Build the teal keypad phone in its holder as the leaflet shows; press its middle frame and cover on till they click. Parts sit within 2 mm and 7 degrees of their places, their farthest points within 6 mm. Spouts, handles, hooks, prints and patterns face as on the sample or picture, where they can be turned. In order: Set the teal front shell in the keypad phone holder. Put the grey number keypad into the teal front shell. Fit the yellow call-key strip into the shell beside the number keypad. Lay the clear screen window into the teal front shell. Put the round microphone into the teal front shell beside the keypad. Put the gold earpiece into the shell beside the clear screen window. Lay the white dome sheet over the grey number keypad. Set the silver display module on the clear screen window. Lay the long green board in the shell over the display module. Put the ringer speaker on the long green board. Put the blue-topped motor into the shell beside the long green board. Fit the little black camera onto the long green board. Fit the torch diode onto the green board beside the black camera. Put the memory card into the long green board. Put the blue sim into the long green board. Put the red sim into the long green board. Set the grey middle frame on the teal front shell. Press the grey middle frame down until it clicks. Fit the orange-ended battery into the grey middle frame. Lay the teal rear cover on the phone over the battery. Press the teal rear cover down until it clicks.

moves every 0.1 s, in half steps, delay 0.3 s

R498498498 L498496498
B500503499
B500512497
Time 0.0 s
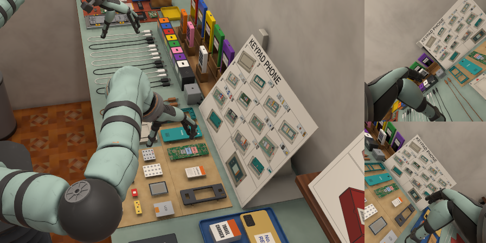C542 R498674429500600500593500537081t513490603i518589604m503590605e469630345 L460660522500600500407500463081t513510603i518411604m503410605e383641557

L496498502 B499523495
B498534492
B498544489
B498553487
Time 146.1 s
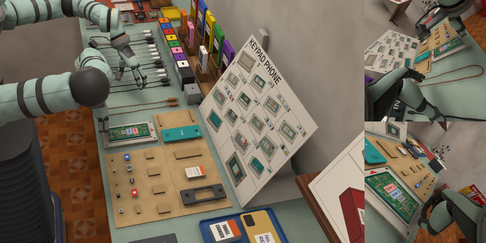C542 R449721485502600495524495403000t514533590i517542591m506537557e451649444 L464713537500600500425500566081t513510603i518411604m503410605e403684610

hold
R501490494500484500500t501501499i500499499
R507486487500468500500t500497500i499505500m500500502
R510490479500464500500t500492500i499511500m500500504
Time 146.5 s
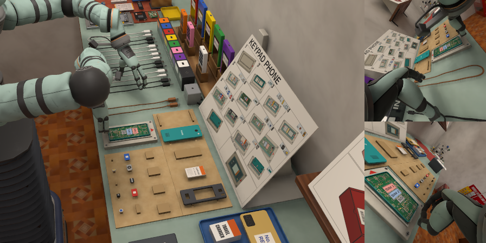C542 R449722485501600495523495403000t514533590i517542591m506537557e451649444 L464713537500600500425500566081t513510603i518411604m503410605e404684610

R513494471500464500500t500491501i499512501m500500505
R517496470502462498500t500493500i498509500
R519498470500464498500t500497500i499503500
R517496470500464500500i499501500
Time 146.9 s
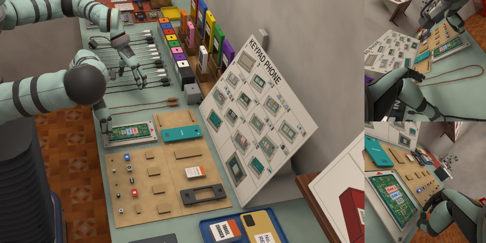C542 R452720481502600496548495412004t515527590i516551591m506537561e449644439 L464713537500600500425500566081t513510603i518411604m503410605e403684610

R517496470500464500500e487496445
R517498470500464500500
R517498470502464500500
R517496470502464498500
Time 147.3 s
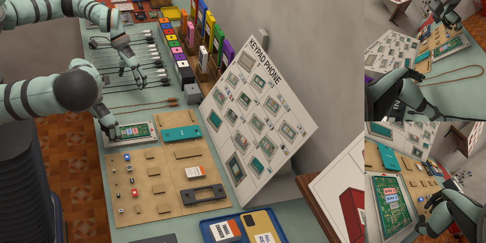C542 R456720474504600497570495429009t515524590i515555592m506537563e446642428 L464713537500600500425500566081t513510603i518411604m503410605e403684610

R517496470500464498500
R517496470500464500500
R515498471500464500500
R517498470500464500500
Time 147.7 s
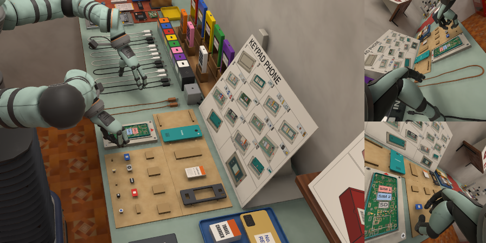C542 R461720468504600499587496452009t515524590i515555592m506537563e441641414 L464713537500600500425500566081t513510603i518411604m503410605e403684610

R517496470502464500500
R517496470502464500500
R517496470500464498500
R518496472500464498500
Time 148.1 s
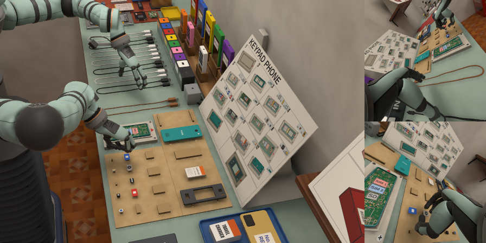C542 R465720461504600500597496478009t515524590i515555592m506537563e431644399 L464713537500600500425500566081t513510603i518411604m503410605e403684610

R516498473502464500500
R512508477502464500500
R509516485502466500500
R503512494500478500500
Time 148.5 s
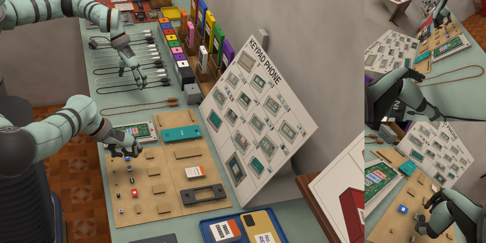C542 R469720455504600502600496506009t515524590i515555592m506537563e420647387 L464713537500600500425500566081t513510603i518411604m503410605e403684610

hold
hold
hold
hold
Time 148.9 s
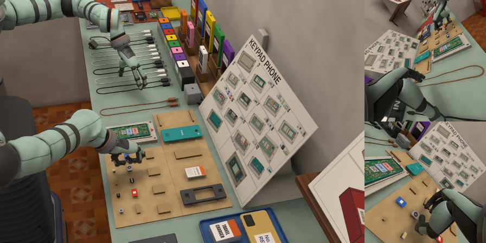C542 R471723453504600503597496523009t515524590i515555592m506537563e416649384 L465713537500600500425500566081t513510603i518411604m503410605e403684610

hold
hold
R496496502
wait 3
R498508504500506500500
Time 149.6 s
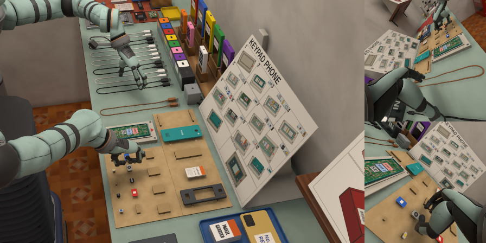C542 R470723453504600503597496522009t515524590i515555592m506537563e416649384 L465713537500600500425500566081t513510603i518411604m503410605e404684610

R499520508500512500500
R499520506
R498514502
R498508500500502500500
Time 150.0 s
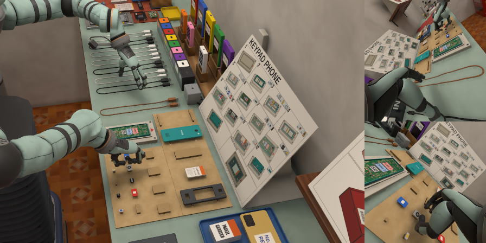C542 R470725454504600503598496518009t515524590i515555592m506537563e419649386 L464713537500600500425500566081t513510603i518411604m503410605e403684610

R498504500
hold
hold
hold
